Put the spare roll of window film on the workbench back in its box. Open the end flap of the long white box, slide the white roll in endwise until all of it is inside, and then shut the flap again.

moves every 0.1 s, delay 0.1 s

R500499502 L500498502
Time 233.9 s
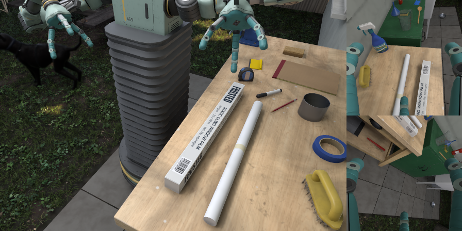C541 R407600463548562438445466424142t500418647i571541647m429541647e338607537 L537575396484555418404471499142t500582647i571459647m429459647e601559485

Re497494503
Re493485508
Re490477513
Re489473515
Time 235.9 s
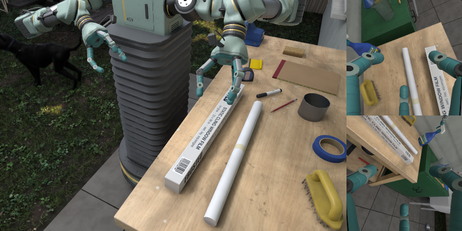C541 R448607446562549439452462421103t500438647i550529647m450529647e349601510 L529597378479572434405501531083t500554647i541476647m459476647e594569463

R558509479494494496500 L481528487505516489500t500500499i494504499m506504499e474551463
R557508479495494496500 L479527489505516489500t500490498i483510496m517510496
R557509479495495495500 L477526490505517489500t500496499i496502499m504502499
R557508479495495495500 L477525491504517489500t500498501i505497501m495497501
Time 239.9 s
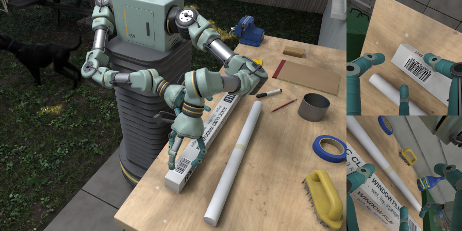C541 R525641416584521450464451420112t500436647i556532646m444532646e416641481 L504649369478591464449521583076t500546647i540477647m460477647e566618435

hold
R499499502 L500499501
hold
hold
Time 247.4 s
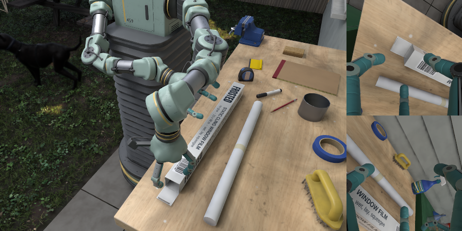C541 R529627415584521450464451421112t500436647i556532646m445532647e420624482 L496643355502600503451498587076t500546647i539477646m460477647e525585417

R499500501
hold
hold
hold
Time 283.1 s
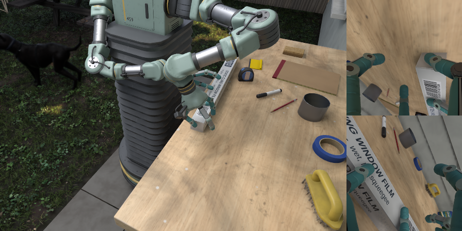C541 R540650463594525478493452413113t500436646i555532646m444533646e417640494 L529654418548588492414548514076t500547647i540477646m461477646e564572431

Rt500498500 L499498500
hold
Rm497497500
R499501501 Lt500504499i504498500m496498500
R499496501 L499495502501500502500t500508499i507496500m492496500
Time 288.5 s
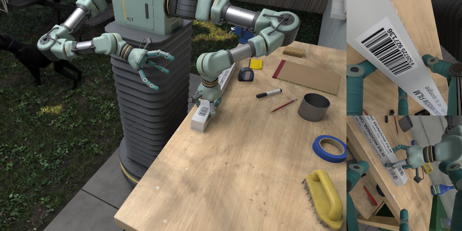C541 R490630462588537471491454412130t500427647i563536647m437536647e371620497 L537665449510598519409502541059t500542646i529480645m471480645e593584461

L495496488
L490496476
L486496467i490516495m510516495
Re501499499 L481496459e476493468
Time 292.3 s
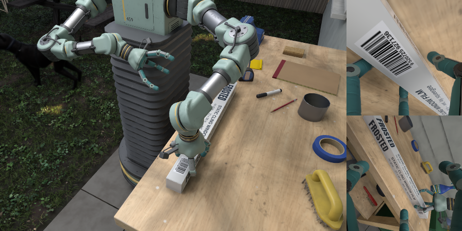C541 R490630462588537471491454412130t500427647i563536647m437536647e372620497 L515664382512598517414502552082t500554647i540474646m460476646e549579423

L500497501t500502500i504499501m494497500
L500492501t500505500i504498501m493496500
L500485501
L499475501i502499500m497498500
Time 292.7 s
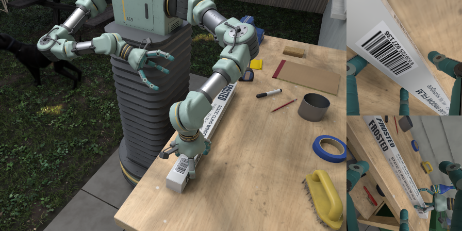C541 R490630462588537471491454412130t500427647i563536647m437536647e372620497 L515664381512598517414502552094t500555647i548472647m453473647e549579423

L499467500t500504500i503498500m497498500
L498461500499500500500t500506500i505497500m495497500
L497459501496499499500t500505500
L495458503491499499500e509477506
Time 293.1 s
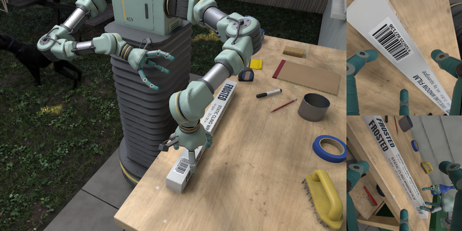C541 R490630462588537471491454412130t500427647i563536647m437536647e372620497 L515654381512598516414502552104t500560647i552470647m448470647e550574424

L493458504486499499500e515477510
L492459505482499499500e518479512
L491461505480499499500
L491464505480499499500
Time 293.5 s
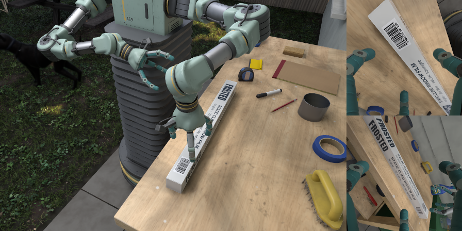C541 R490630462588537471491454412130t500427647i563536647m437536647e372620497 L513640381513599502414510550110t500563647i554468647m445468647e556566427

L491467505481498500500
L493474504485499500500
L495481503489499500500
L498489502
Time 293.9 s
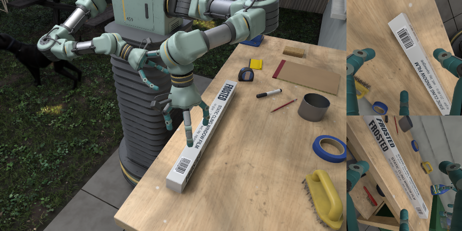C541 R490630463588537471491454412130t500427647i563536647m437536647e372620497 L510628382513597479413522544110t500563647i554468647m445468647e561561431

hold
hold
hold
hold
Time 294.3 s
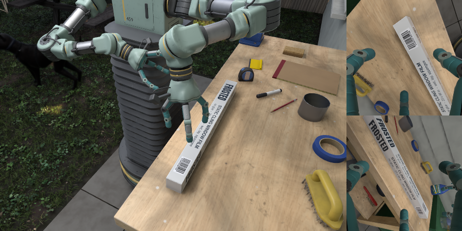C541 R490630462588537471491454412130t500427647i563536647m437536647e372620497 L509626382513596474413524543110t500563647i554468647m445468647e562561432

hold
hold
hold
hold
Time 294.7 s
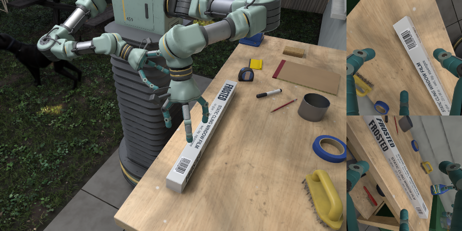C541 R490630462588537471491454412130t500427647i563536647m437536647e372620497 L509626382513596474413524543110t500563647i554468647m445468647e562561432

hold
hold
hold
hold
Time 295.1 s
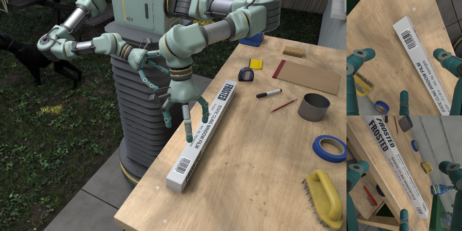C541 R490630462588537471491454412130t500427647i563536647m437536647e372620497 L509626382513596474413524543110t500563647i554468647m445468647e562561432

done
